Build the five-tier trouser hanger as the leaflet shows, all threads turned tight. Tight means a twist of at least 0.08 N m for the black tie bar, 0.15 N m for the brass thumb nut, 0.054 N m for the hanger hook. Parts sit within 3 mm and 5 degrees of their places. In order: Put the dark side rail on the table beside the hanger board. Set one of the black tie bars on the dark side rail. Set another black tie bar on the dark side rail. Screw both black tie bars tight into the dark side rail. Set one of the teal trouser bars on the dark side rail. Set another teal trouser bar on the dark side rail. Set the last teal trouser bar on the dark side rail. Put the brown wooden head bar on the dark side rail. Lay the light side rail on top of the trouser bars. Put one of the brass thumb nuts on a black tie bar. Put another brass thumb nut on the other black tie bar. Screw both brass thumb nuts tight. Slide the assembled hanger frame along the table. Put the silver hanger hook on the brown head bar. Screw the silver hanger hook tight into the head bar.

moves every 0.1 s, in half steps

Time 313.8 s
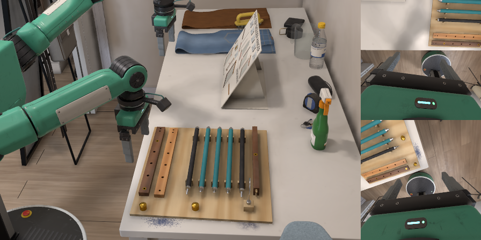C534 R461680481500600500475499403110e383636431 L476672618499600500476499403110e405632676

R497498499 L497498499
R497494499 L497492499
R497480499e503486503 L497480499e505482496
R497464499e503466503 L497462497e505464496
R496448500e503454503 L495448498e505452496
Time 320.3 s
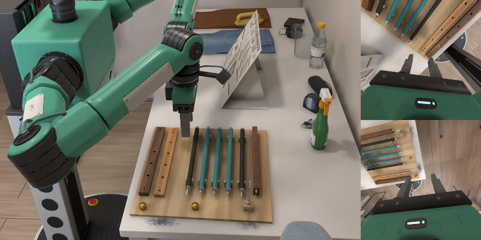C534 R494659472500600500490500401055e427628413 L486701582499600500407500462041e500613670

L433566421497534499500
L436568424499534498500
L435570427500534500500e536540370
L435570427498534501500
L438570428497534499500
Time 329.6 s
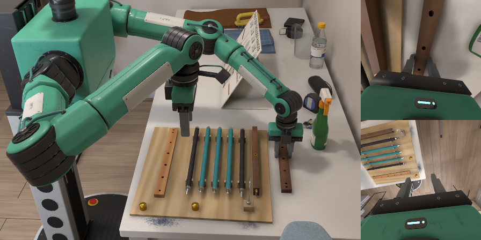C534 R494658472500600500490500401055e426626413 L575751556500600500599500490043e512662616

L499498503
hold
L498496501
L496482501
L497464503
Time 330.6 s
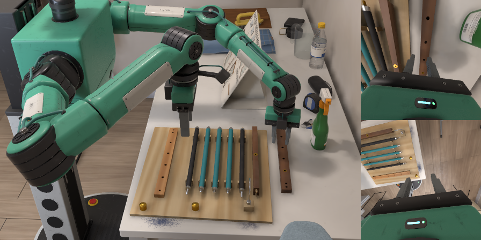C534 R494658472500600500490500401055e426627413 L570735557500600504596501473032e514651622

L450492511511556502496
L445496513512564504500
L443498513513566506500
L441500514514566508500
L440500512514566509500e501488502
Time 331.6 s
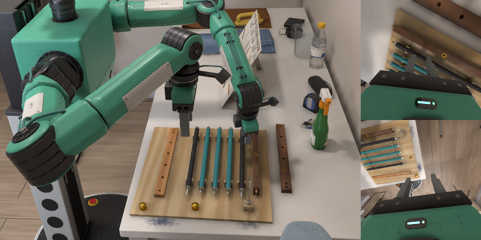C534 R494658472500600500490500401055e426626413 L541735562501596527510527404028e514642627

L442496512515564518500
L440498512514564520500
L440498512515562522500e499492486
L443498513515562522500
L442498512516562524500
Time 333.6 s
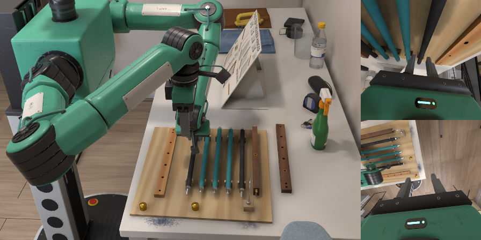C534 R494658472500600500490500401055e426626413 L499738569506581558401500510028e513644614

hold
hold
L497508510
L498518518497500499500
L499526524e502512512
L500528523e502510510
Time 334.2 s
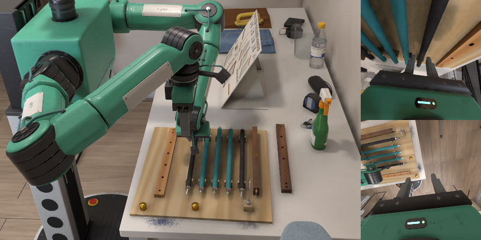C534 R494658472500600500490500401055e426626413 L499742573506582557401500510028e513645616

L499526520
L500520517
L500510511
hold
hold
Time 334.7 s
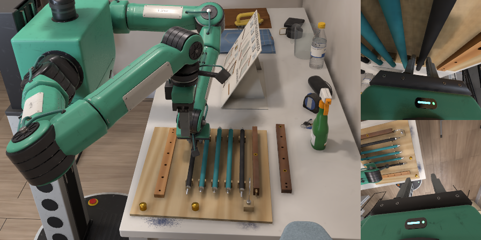C534 R494658472500600500490500401055e426626413 L499746575506582557401500510028e513647617

L498498501500500500472
hold
hold
L499500503
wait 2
L499482503497500499500
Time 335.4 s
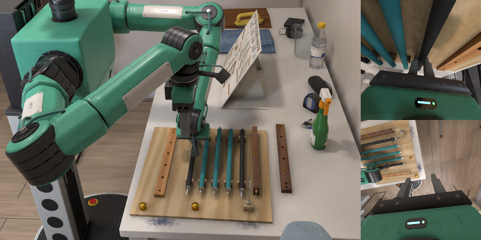C534 R494658472500600500490500401055e426626413 L499746575506582557401500510015e513647617

L501466502497498497500
L506460498488498492500
L509464495482498486500
L513468490472496479500
L518472486466494473500
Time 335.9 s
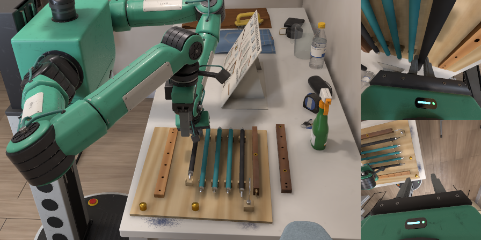C534 R494658472500600500490500401055e426626413 L502737573516588544401515506015e514640624

L525472482458492469500e499464548
L533470474454490464500
L542468469451484463500
L547468467450480464500
L553472465448478465500
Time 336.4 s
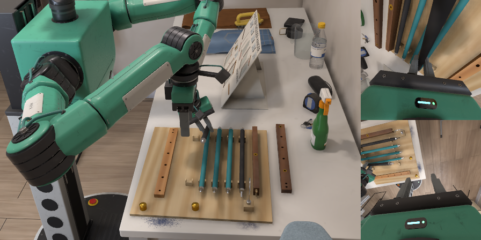C534 R494658472500600500490500401055e426627413 L513730566542590510412543481015e514634636

L558472461448474465500
L563472458449470468500
L566474455448468471500e501538514
L568476454449464475500e502544506
L571478451450462476500e503550497
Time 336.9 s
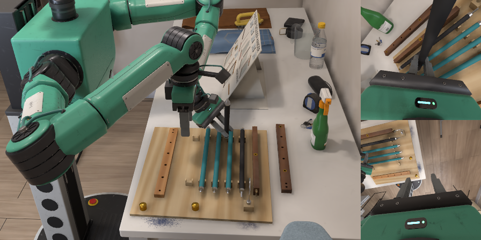C534 R494658472500600500490500401055e426626413 L530723554566574488437545437015e514641642

Re503500501 L576482451452458480500e501556487
L579482450450458483500e501556480
L581484449452456486500e500556472
L577488451454456492500e498554462
L572492453459460494500e497550458
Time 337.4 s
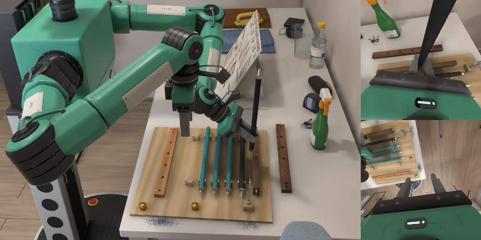C534 R494658472500600500490500401055e426626413 L551720541579560488473517405015e514655636

L568496459464466497500e495546459
L569506469474474499500e494538464
L575516477483484500500e495526465
L573522484491492499500
L563524491
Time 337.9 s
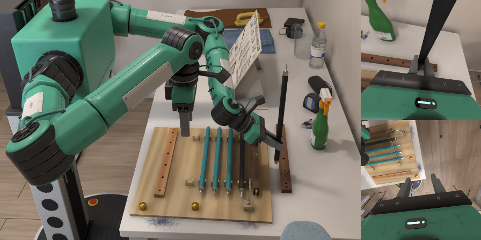C534 R494658472500600500490500401055e426626413 L570723534581558492490500400015e513663627

L543526496
L525524499
L509516501
hold
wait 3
L499500503
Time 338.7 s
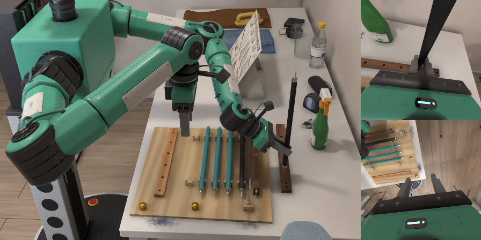C534 R494658472500600500490500401055e426626413 L575727533581558492490500401015e512667624

L501504502
L501508502
L499510503
L498510501
L498508501e499502487
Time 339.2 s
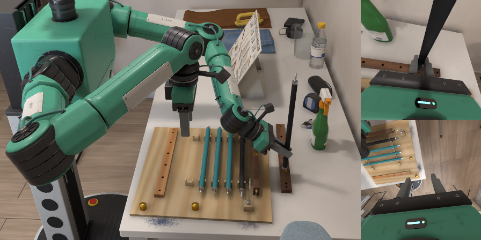C534 R494658472500600500490500401055e426626413 L575729533581557492490500401015e512668624

L499498503e499502498
hold
L499498503
hold
hold
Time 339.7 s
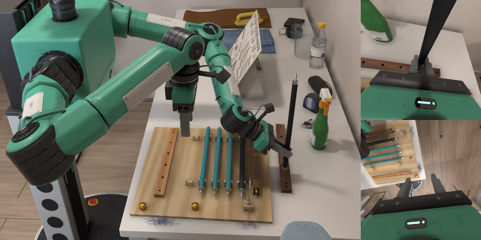C534 R494658472500600500490500401055e426626413 L575729533581558492490500401015e512668624

hold
hold
L501498502
L503500501
L500500500
L497498497
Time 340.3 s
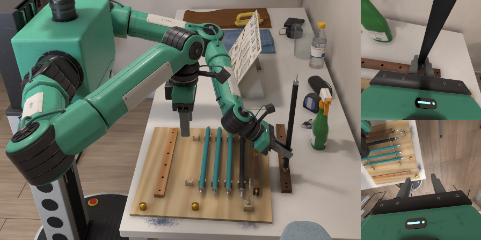C534 R494658472500600500490500401055e426626413 L576730533581558492490500401015e512669624

L493498498
L492500501
L493502505
L496502506
L498500507
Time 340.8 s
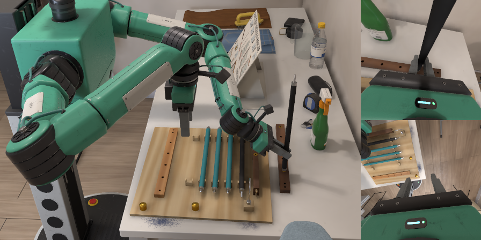C534 R494658472500600500490500401055e426626413 L575731533581558492490500401015e511669624

L502500506
L504500505
L503502503
L503502501
L502502499
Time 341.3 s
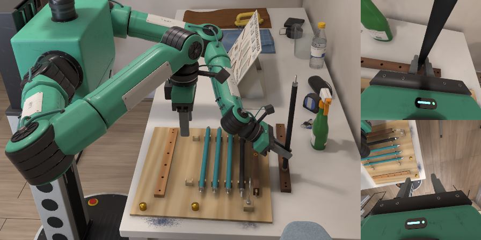C534 R494658472500600500490500401055e426626413 L576731534581558492490500401015e511669624

L500500500
L497500499
hold
hold
L499498503500500500500
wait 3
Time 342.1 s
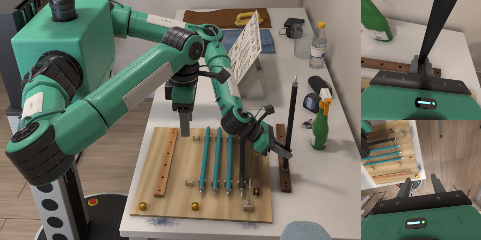C534 R494658472500600500490500401055e426626413 L576731534581558492490500401015e511669624

L498498501500500500514
hold
hold
hold
L494496502
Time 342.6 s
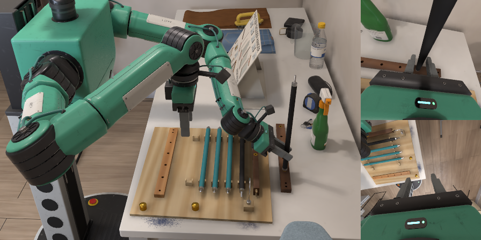C534 R494658472500600500490500401055e426626413 L576731533581558492490501401029e511670624

L480494503497500499500
L462492506
L442488510503504503500
L430484514511510506500e505482519
L443490518520518514500e508466521
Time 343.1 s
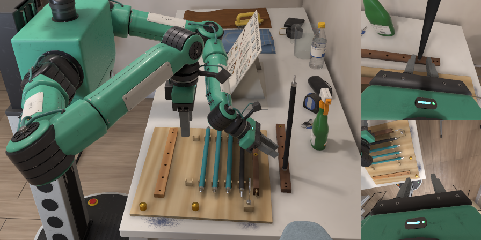C534 R494658472500600500490500401055e426626413 L563729535579560491485504401029e512668628

L464498523528524523500
L476502526535532529500
L476504531541536533500
L473504534543540535500
L473502534544540537500
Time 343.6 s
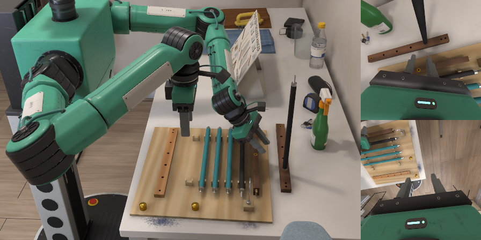C534 R494658472500600500490500401055e426626413 L556730542556583494451527417029e514657633

L471502537546540536500
L471504537546540536500
L472508539546540536500
L472512539544540537500
L472516539544540537500e499492464
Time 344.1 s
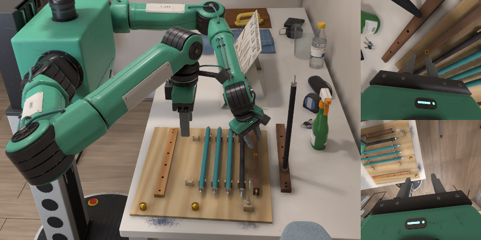C534 R494658472500600500490500401055e426626413 L549732552527595516417531454029e514650630

L473518541546540536500
L475518540543540535500
L474518538543538533500
L479514534537534529500
L482512531534530526500
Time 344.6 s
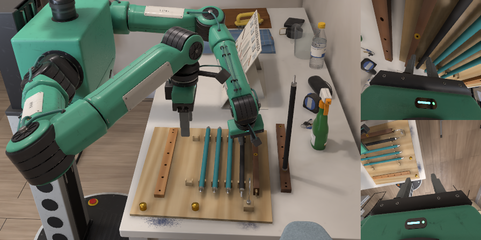C534 R494658472500600500490500401055e426626413 L543737561509589544401513494029e514651620

L487508527528524521500
L489506521522518517500
L491504514515514511500
L492502512511510506500
hold
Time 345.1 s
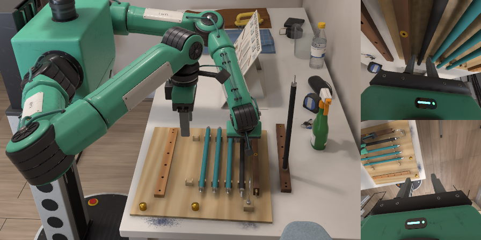C534 R494658472500600500490500401055e426626413 L541738565505582557400500509029e513654614

hold
L498498501500500500500
hold
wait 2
L499506513
L498514522
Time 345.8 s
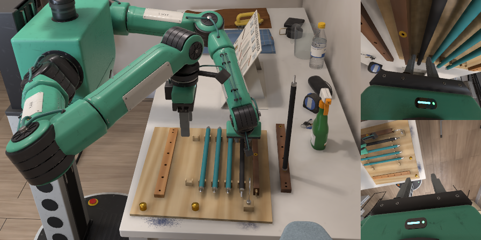C534 R494658472500600500490500401055e426626413 L541739565505582557400500509029e513654614

L499522526
L500524522e500510506
L499524520
L500520517
L500512511
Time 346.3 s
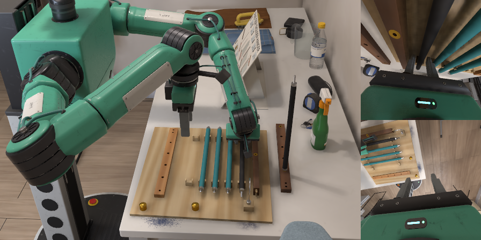C534 R494658472500600500490500401055e426626413 L541745571505582557400500509029e513656618

hold
hold
L499498503500502500471
hold
hold
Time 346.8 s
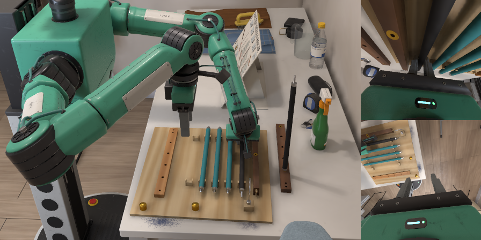C534 R494658472500600500490500401055e426626413 L541746571506582557401500510015e513657618

hold
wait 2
L499480503497500499500
L499466503497498497500
L501458502488498492500
L501464504482498486500
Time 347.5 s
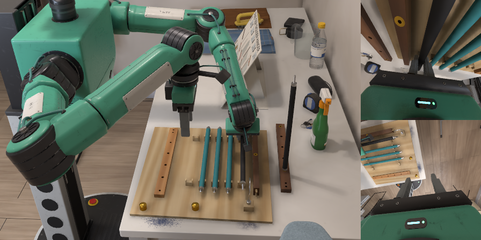C534 R494658472500600500490500401055e426626413 L541740571509585553401505509015e514653621

L505468507472496479500
L507472508466494473500e505464569
L513472510460492468500
L515470511455490466500
L518468514450486464500
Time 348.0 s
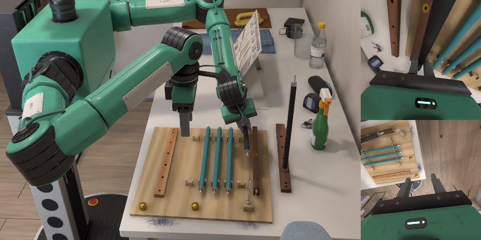C534 R494658472500600500490500401055e426626413 L545733573531592524406533496015e514644641

L520470518448482465500
L522470524448476465500
L523472526450474466500
L525472527450470470500
L528474528451468472500
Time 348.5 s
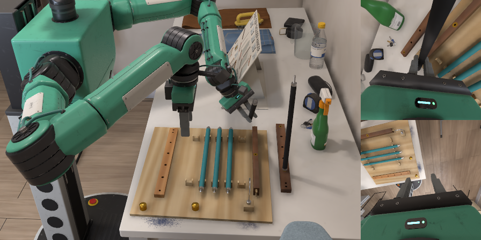C534 R494658472500600500490500401055e426626413 L551725579557582494425549455015e508648667

L529476532449464475500e469538570
L529478536450462476500
L532480537452460480500
L532484539453458484500
L532486539453456488500
